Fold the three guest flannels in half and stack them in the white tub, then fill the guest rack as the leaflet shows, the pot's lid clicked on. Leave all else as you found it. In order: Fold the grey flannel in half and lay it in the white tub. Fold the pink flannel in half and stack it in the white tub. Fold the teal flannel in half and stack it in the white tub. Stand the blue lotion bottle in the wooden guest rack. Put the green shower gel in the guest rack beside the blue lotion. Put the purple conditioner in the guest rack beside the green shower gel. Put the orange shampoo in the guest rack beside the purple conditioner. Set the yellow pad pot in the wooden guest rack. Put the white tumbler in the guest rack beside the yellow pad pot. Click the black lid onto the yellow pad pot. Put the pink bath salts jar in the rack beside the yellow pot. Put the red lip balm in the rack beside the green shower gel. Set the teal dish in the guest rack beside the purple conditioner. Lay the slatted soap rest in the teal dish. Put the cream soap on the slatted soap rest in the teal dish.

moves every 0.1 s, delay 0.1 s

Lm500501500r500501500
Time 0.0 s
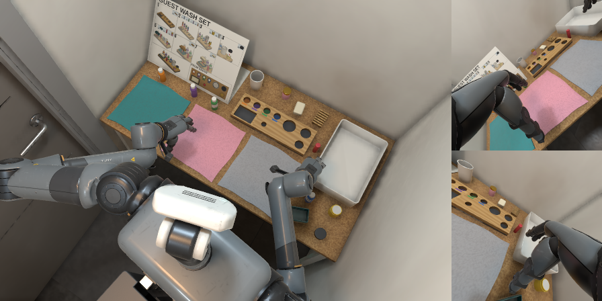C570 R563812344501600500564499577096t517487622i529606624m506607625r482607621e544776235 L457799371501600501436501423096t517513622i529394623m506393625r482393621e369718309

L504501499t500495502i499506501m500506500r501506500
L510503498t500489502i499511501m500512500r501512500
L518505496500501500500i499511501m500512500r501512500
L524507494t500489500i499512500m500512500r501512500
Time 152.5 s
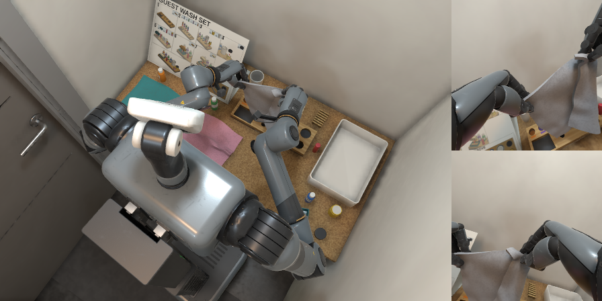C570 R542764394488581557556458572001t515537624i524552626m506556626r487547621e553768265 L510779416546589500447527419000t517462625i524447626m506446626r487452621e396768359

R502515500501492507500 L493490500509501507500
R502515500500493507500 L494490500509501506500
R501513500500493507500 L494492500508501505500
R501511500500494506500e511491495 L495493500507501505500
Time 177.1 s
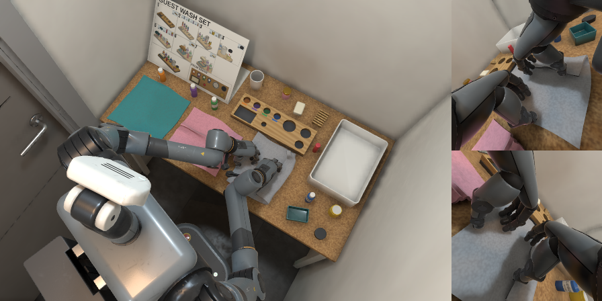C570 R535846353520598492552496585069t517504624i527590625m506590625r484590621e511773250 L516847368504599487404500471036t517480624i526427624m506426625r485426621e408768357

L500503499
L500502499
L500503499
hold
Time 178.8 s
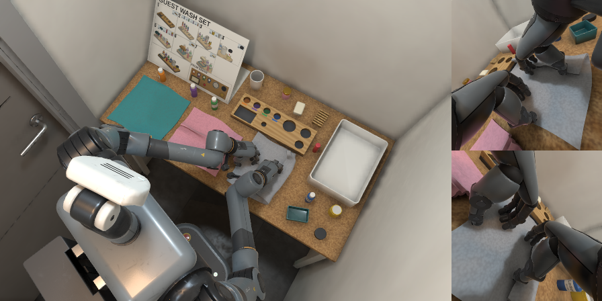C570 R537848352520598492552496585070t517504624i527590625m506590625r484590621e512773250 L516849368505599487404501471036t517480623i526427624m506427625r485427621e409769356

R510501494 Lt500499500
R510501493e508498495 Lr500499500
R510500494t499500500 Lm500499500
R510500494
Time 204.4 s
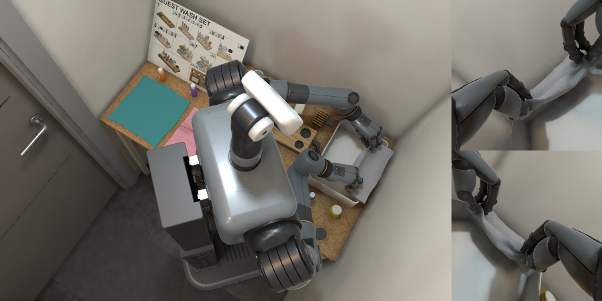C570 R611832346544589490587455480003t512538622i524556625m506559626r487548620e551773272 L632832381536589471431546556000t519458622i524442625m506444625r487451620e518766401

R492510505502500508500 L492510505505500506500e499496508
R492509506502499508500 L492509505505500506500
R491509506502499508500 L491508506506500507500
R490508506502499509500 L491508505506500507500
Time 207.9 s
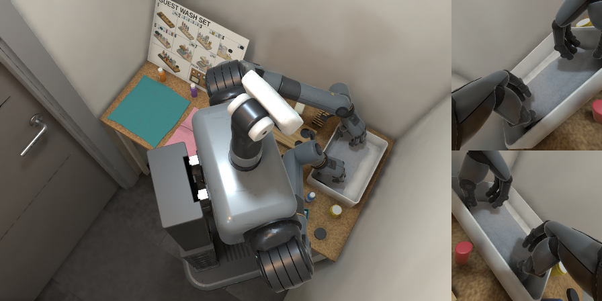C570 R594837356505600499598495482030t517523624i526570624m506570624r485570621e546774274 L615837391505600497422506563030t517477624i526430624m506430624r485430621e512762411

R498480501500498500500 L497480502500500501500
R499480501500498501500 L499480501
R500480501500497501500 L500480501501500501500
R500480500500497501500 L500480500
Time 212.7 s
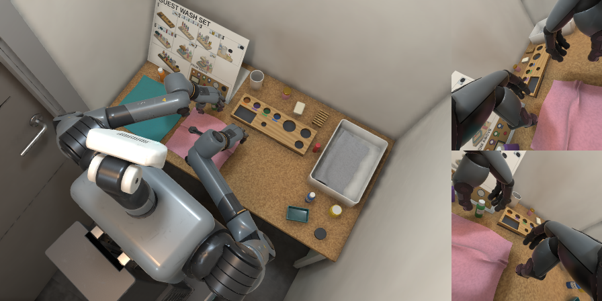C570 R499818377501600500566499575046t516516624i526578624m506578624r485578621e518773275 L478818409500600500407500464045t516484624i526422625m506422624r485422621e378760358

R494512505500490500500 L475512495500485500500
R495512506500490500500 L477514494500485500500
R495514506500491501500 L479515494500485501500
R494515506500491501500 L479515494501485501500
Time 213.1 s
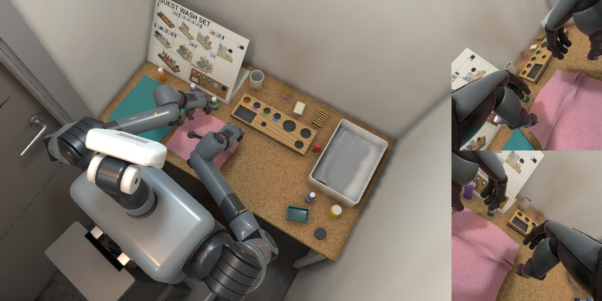C570 R497823379501600500556500583046t516516624i526578624m506578624r485578621e520773275 L469823407501600500416500446045t516484624i526422624m506422624r485422621e374762348

R495515505501491500500e506497504 L479515494501485500500
R495512505501492500500 L482514495500486500500
R496511504500493500500 L485512496500489500500
R497508503500495500500 L489508497500492500500
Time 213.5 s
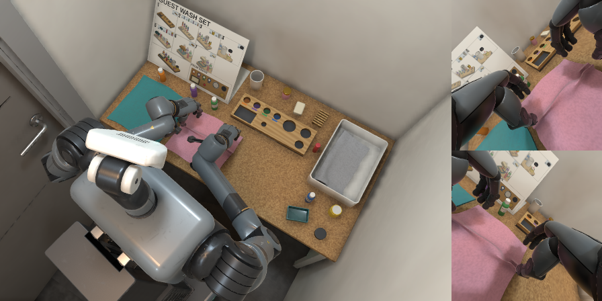C570 R494830381501600500544500590046t516516624i526578624m506578624r485578621e522771278 L459830405501600500430501428045t516484624i526422624m506422624r485422621e374766332

R498505502500497501500 L493506498500495501500
R499503501 L496503499500497501500
hold
hold
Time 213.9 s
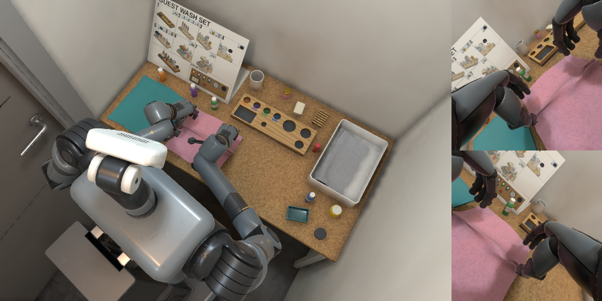C570 R494831382500600500541500591046t516516624i526578624m506578624r485578621e522771278 L457831404500600500434500424045t516484624i526422624m506422624r485422621e375766329

hold
R500504500 L501504500
R500509500500499500500 L501509500
R499514500 L500514500500499500500
R499518500 L500518500500498500500
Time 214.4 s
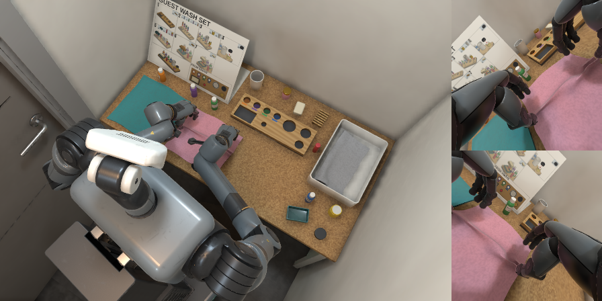C570 R494834382500600500541500591046t516516624i526578624m506578624r485578621e521771278 L457834404500600500434500424045t516484624i526422624m506422624r485422621e376767328

R499519499 L500519500500498500500
R500519499 L500519500501498500500
R500519500501499500500 L500519500
R500518500 L501518500500498499500
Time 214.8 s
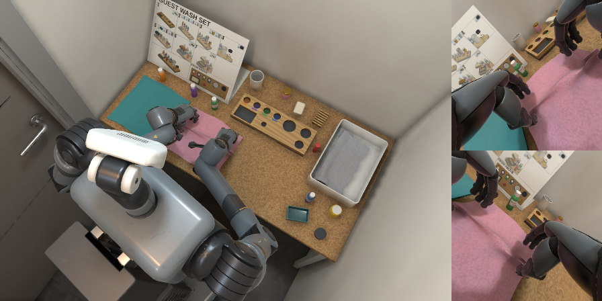C570 R493842382500600500540500592046t516516624i526578624m506578624r485578621e518772279 L457842404500600500437500422045t516484624i526422624m506422624r485422621e380769327

R500514500 L501514500
R500510500 L500510500
hold
hold
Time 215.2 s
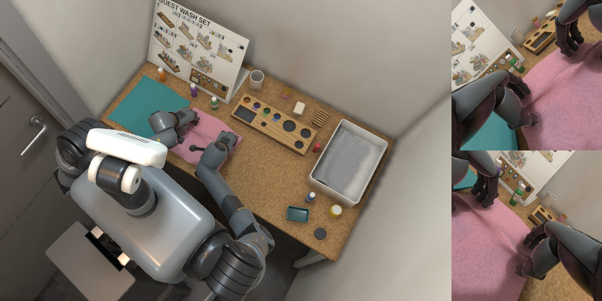C570 R493848382500600500540500592046t516516624i526578624m506578624r485578621e517772280 L457848405501600500438500421045t516484624i526422624m506422624r485422621e383770326

hold
R500500499
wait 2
L499501499
R500501500
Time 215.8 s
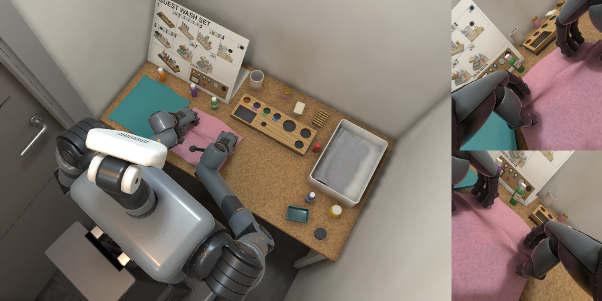C570 R493848382500600500540500592046t516516624i526578624m506578624r485578621e517772280 L457848404501600500438500422045t516484624i526422624m506422624r485422621e382770326

R500502500 L500502500
R500503500 L501503500
hold
R500502500 L500502500
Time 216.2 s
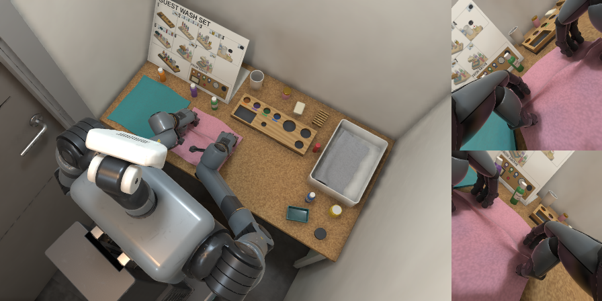C570 R493849382500600500540500592046t516516624i526578624m506578624r485578621e517772280 L457849404501600500438500421045t516484624i526422624m506422624r485422621e383771326

R500502500 L500502500
R500502500 L500502500m500499501
R500502500 Lt501500500
hold
R500502500
hold
Rt501500500
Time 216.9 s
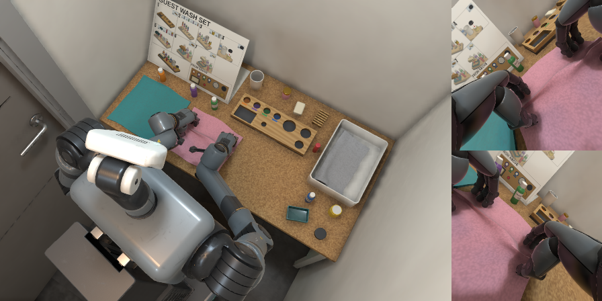C570 R493849382500600501540499592046t517516623i526578624m506578625r485578621e516772280 L457849404501600500438501422045t517485623i526422624m506423624r485422621e383771326

Rm500500501 Lm500498500
Li500499501
Rt500507500i500495500m500495500r501494500 Lt500494500i500505500m500505500r501506500
Rt500512500i499489500m500489500r501489500 Lt500489500i499511500m500511500r501511500
R500503500i499488500m500488500r501488500 Lt500488500i499512500m500512500r501512500
Rt501506499i500497499m500497499r500496500 Lt501494499i500504499m500502499r500504500
R501502499499500500500t502519495i499490498m500493498r500496500 L499503499t502480495i499512497m500505498r500504500
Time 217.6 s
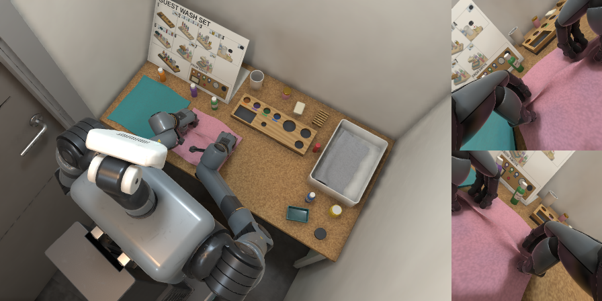C570 R493849382500600501540499592029t516524624i525569625m506571625r486567621e516772280 L458849405501600500438501422029t516477624i526430625m506431625r486433621e383771326

Rt504531489i499484495m500489496r500497500 Lt504468489i498519494m500509497r500503500
R501502499t504532488i498481495m500488497 Lt504468488i498520494m500511497
R500502499m500491498r500497500 Li499514495m500509498r500503500
R500502499t502516493r500497500 Lt502486494i499513496r500504500
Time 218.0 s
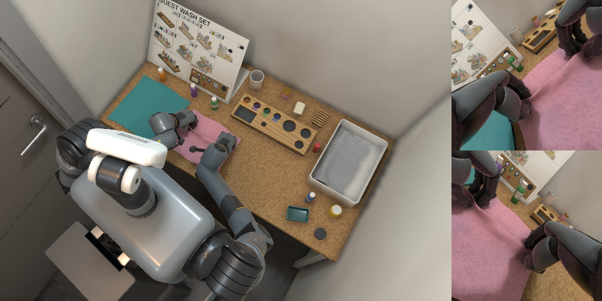C570 R493850382500600500539500592005t518541619i525562623m506564623r486564621e516772280 L458849404501600500438501422003t518458619i525438623m506437622r486436621e383771326

Rt501511496i499490498m500494499r500496500 L499502500t501491497i499510498m500504500
Rt500507498i499493498m500495499r500496500 Lt500496499i499508499m500503500r500504500
Rt500503500i500495499m500496500 Lt500499500i500506499m500502500r500503500
Rt499500501i500496500m500497500r500497500 Lt500501501i500504499m500502500r500503500
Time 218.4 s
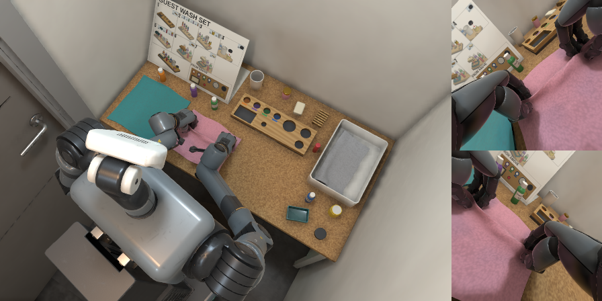C570 R493849382500600501539499592006t518540620i525562624m506563624r486560621e516772280 L458849405501600500438501422004t518459620i525439624m506438623r486440621e383771326

R500503499t499498501i500497500m500498500 Lt500502501i500503499m500501500
Rt499497501i500498500 Lt499503502i500502500m500500501
Rr500498499 Lt499504501i500501500r500501500
Rt499497501i500499500
L498503499t500503501r500502500
Rt499497501
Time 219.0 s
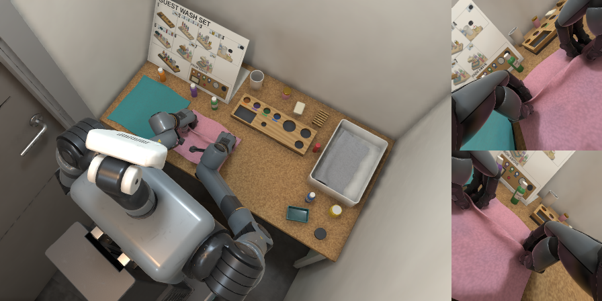C570 R493849382500600501539499592009t517536622i525561624m506563624r487557621e516772281 L458849405501600501438501422009t517465622i525439624m506439624r487443621e383771326

Rt500502500i500497499m500497500 Lt500498500i500503500m500501500
R500502499t501512496i499492497m500494498 L498502499t501487496i499509498m500504499
Rt503524490i499485494m500491497 Lt503475489i499515494m500507497
R501501499t504529486i499482493m500489496 Lt504471486i499518492m500509496
L498501499m500509497r500501500
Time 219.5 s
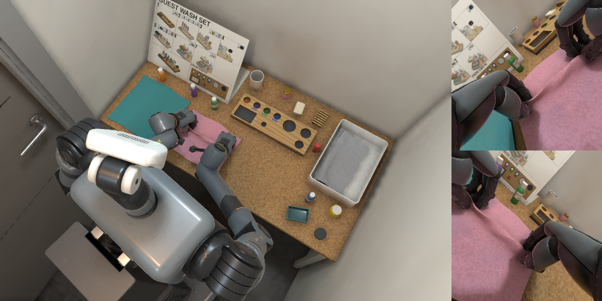C570 R493849382500600500539500592005t518539622i525560624m506561624r487557621e516772280 L458849405501600500438501422003t517461622i525441624m506441623r487444621e383771326

Rt503526487r500499500 Lm500508497
Ri499482493m500490496r500498500 L499501499500500501500m500508497
Rt503527487 L499502500i498519493m500509497r500502499
Ri498481493 Lt504473487
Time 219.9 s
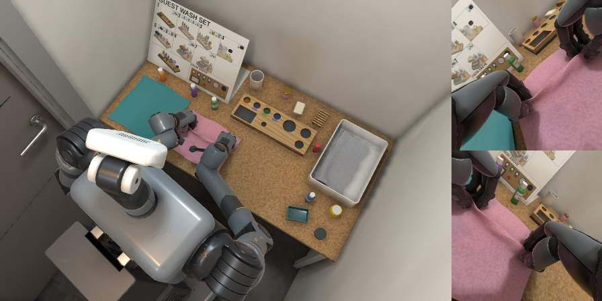C570 R493849382500600500539500592004t518540622i525560624m506560624r487556621e516772280 L458849404501600500438501421002t517460621i525441624m506442624r487445621e383771326

Rm500489496 L498501500
R500501499t503527486r500498500 Lt504472486i498520492m500509496r500502500
Rt503528486i498480492 Lm500510496
Rm500489495r500498500 Lt504471486
L498501499
Rm500488495 Lr500501500
Li498521491r500502500
Lm500511495
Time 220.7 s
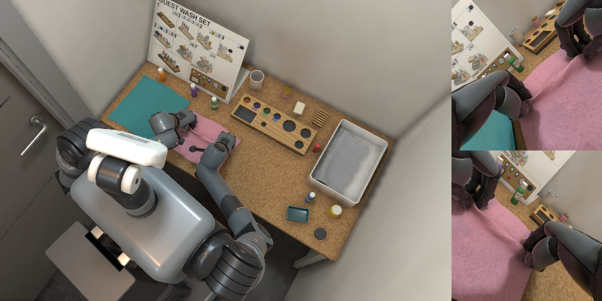C570 R493849382500600500539500592003t518540622i525559625m506559625r487554621e516772280 L458849404501600500438501421001t517460622i525441625m506442624r487448621e383771326

Rt503528486m500489495 Lt504472486i498521492m500510496r500501500
R500500498500500500500t502516493i499488495m500495497r500503500 L498501499t502484492i499512495m500504497r500496500
R500500497t500498500i500500499m500502499r499508500 L498500498t501503499i500499498m500495499r499489500
R500499497501500499500t499488502i501507500m500507500r499508499 L497500497501500500500t500513501i501492500m500490500r499484500
R500498497t499487502i501507500m500507500r499509500 L497499497t500515502i501491501m500490501r499489499
R499497497501500500500t499487501i501506500r499506500 L498498498501500499500t500514502i501491501
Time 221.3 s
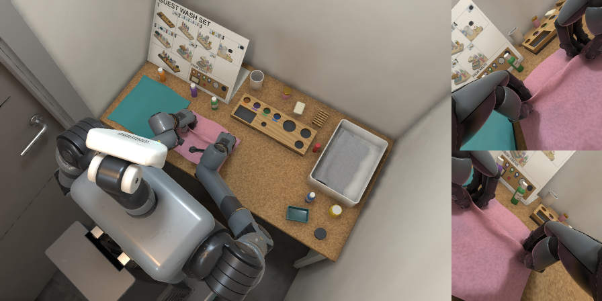C570 R493849382501600501539499592010t518536622i525562624m506562624r486560621e516772279 L457849404501600501438501421008t517463622i525439624m506438624r486438621e383770325

R498497498501500500500t500495500i500502500m500502500 L499497498t500505501i500497500m500498500
R498497499t500499500 L499498498501500499500r500499500
R498498499501500500500t500502500i500499500m500499500r500501500 L499498498m500501500
R499498499 L499498498t500499500i500501500
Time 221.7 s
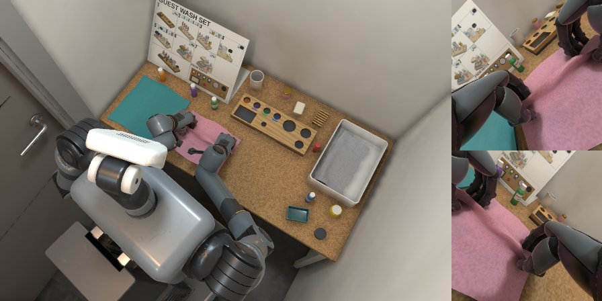C570 R492848381501600502539497592025t517526624i525567624m506567624r486566621e517773278 L456848403502600502438503422027t517475624i525432625m506432624r486432621e382770323

R500499499
hold
hold
hold
